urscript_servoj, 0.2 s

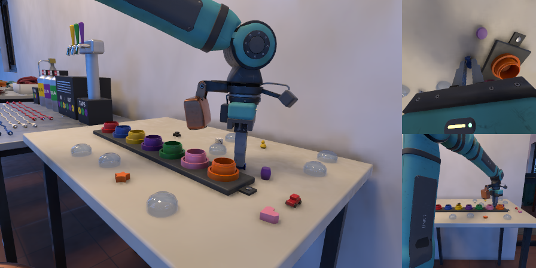R joints 51 7 104 0 69 -157, 465 -502 22, 0 0 -100, -96 -27 0, 13. Camera 0 -680 191, 84 50 -23, 52 -86 4
servoj([0.8918, 0.1182, 1.8238, -0.0022, 1.1992, -2.7398])
rq_move(224)

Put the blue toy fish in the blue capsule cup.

servoj([0.8916, 0.1068, 1.8164, 0.0013, 1.2111, -2.7408])
rq_move(231)
